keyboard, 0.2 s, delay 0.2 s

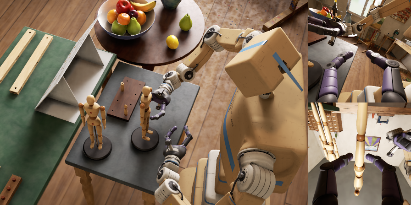R 22 1562 1019, -45 -15 -88, 89 0 -46, 29, tips 0 -23 146, 0 22 147. L 153 1576 962, 23 8 97, 89 -41 -18, 29, tips 0 23 146, 0 -23 147. Base. Camera 2464, 2 82 57, 100 -3 0

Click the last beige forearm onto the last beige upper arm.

R> d4 f2 w12 k5 e3 l7 z4
